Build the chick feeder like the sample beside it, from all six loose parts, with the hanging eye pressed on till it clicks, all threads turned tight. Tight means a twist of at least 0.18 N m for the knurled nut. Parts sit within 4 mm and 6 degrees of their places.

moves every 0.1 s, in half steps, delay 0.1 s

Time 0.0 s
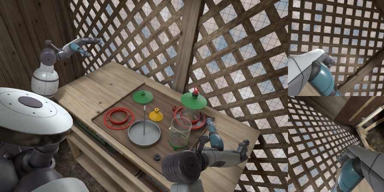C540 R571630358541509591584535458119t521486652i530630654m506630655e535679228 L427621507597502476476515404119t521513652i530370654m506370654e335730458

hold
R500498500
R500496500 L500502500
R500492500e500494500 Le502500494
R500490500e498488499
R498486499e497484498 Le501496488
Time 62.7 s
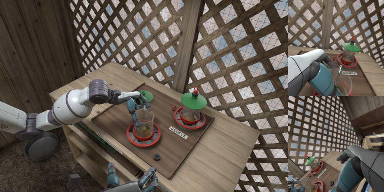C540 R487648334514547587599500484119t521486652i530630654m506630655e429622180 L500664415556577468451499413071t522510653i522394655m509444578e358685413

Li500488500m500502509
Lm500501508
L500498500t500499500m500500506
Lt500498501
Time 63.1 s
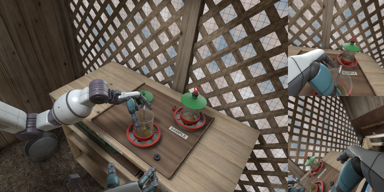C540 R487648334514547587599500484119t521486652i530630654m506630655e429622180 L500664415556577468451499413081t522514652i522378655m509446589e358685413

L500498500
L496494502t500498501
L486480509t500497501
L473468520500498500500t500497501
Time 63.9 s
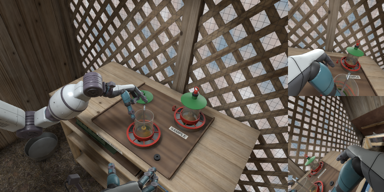C540 R487648334514547587599500484119t521486652i530630654m506630655e429622180 L492657425559576471456500410076t522508654i522378655m509446592e353685417

L472518600499478494500e457502510
L475524599499476494500e464506501
L478530599499472492500e472510491
L481536598499472492500t499500500
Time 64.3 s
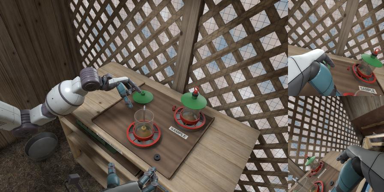C540 R487648334514547587599500484119t521486652i530630654m506630655e429622180 L487660446566573480471500404074t522506653i522378655m509446592e346685418

L485538599500472493500
L488536599500472493500
L490542596500472493500e498506483
L493546595500472493500e502504487
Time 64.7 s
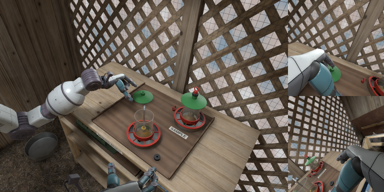C540 R487648334514547587599500484119t521486652i530630654m506630655e429622180 L484667464572569491487500401074t521506653i522378655m509446592e344687416

L500548593500474493500e512504487
L508550586499478494500e522504487
L520550570499482494500e531502488
L529546552501486496500e537500488
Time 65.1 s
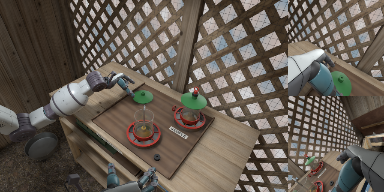C540 R487648334514547587599500484119t521486652i530630654m506630655e429622180 L484676483575566503504500400074t521506654i522378655m509446592e346687414

L534542528501490498500e536500485
L532532511501494498500e532498487
L522516501e520498490
Le508500496
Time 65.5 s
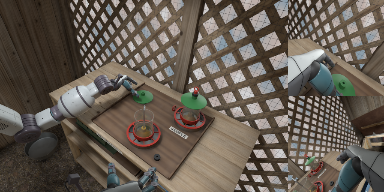C540 R487648334514547587599500484119t521486652i530630654m506630655e429622180 L490684491576564508511499401073t521506654i522378655m509446592e352687412

hold
hold
L512510501500498500500t500499500i500502500
L522524501t500495500i500505500
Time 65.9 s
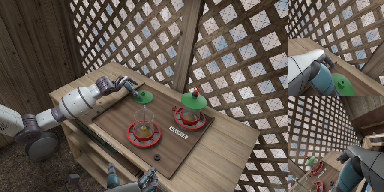C540 R487648334514547587599500484119t521486652i530630654m506630655e429622180 L491685491576564509511500401074t521506654i522378655m509446592e353687411

L530532500t500492500i500508500
L529528502t500490500i500509500
L525522504t500490500i500510500
L518516503t500490500i500510500
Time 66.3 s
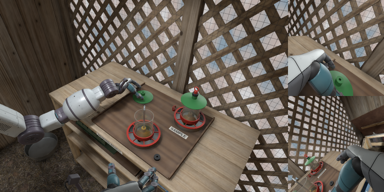C540 R488648334514547587599500484119t521486652i530630654m506630655e429622180 L497691491576564509512499401059t521496654i522388655m509446592e359687410

L512508501t500490500i500510500
Lt500491500i500510500
Lt500491500i500504500
Lt500498500i500504500
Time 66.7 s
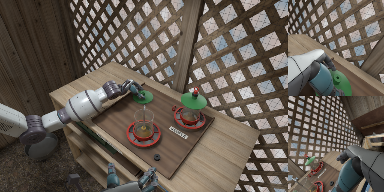C540 R487648334514547587599500484119t521486652i530630654m506630655e429622180 L499693492576564509512500401043t521486654i522400655m509446592e360686409

Lt500498500i500503500
Lt500498500
Lt500500499
Lt500496499i500506499m500500499
Lt500498500i500504500m500500501
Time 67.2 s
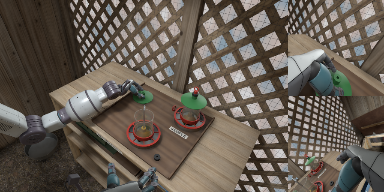C540 R487648334514547587599500484119t521486652i530630654m506630655e429622180 L499693492576564509512500401036t522481653i522404655m509446592e360686409

Lt500496500i500506500
Lt500496500i500505500
Lt500496500i501506500
Lt500496500i501506500
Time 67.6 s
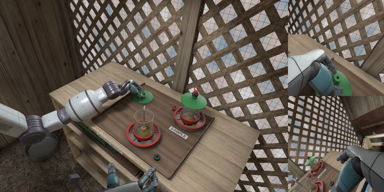C540 R487648334514547587599500484119t521486652i530630654m506630655e429622180 L499693492576564509512500401027t521476653i522412655m509446593e360686409

Lt500496500i501505500
Lt500496500i500505500
Lt500496500i500505500
Lt500496500i501505500
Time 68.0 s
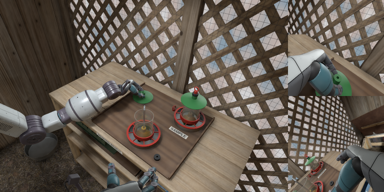C540 R487648334514547587599500484119t521486652i530630654m506630655e429622180 L499693492576564509512500401020t522472653i523418655m509446593e360686409

Lt500496500i501505500
Lt500495500i501505500
Lt499495500i500505500
Lt500497499i500504499m500500499
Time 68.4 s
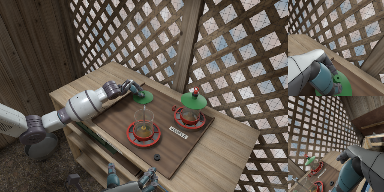C540 R487648334514547587599500484119t521486652i530630654m506630655e429622180 L499693492576564509512500401014t522468653i524423655m509446593e360686409

Lt500491498i501510497m500500497
L500502500t502484496i503516494m500501496
L500498500t502482495i503516494m500501496
L500480500t502481495i503517494m500500496
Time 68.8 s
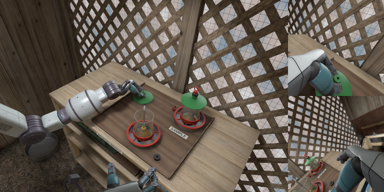C540 R487648334514547587599500484119t521486652i530630654m506630655e429622180 L499693492576564509512500401011t522467653i524425654m509447589e360686409

L500458497m500500496e501494516
L501434486500504500500m500500496
L500422470500506500500m500500496
L500416450500508500500
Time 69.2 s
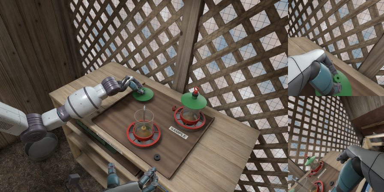C540 R487648334514547587599500484119t521486652i530630654m506630655e429622180 L499683490576564508511500401011t521467653i524425654m509446585e360686411

L499420434500510500500m500500496
L501424426500512500500e503498500
L501424423499512502500e506496502
L501424423500512500500m500499498e512496501
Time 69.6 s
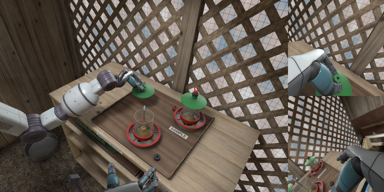C540 R487648334514547587599500484119t521486652i530630654m506630655e429622180 L499667476577564503504500400011t521467653i524425654m509446581e361686411

L501428423500514500500e514498498
L501428423500514500500e518496499
L502424424500514500500m500499499e524492501
L501426423499514502500e527490500
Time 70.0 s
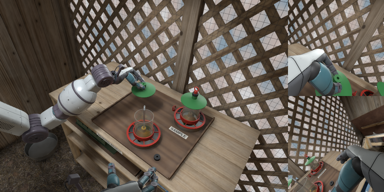C540 R487648334514547587599500484119t521486652i530630654m506630655e429622180 L499649458577564496495500400012t521467653i524425654m509445579e365685410

L502428421499514502500e531488498
L502426421498514499500e535488497
L501434418498514499500e538488493
L501442413499512502500e538492489
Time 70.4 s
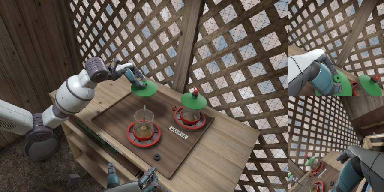C540 R487648334514547587599500484119t521486652i530630654m506630655e429622180 L499637444576564489486500401012t521467653i524425654m509444579e370683410

L501446408500512500500e538490483
L501464408500510500500e529496474
L500486410500510500500e517504470
L501510423497508500500e501512468
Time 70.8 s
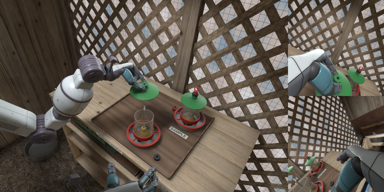C540 R487648334514547587599500484119t521486652i530630654m506630655e429622180 L499628425575564484479500402012t521467653i524425654m509444579e376682406

L501528443497506500500
L501538468500504500500
L501540486
L500524497
